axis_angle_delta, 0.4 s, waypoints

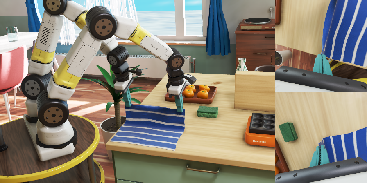R 633 -208 109, 17 16 -97, -71 -66 -23, 2. L 459 -20 110, 18 17 -97, -71 -66 -24, 2. Camera -136 -1561 812, 36 86 -36, 91 -41 -8

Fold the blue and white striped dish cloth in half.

right position: -5.4 -5.5 0.4; rotation: 0.73 -0.69 0.04 8.7; gripper: 0.0
left position: -5.5 -5.4 0.3; rotation: 0.69 -0.72 0.02 8.6; gripper: 0.1
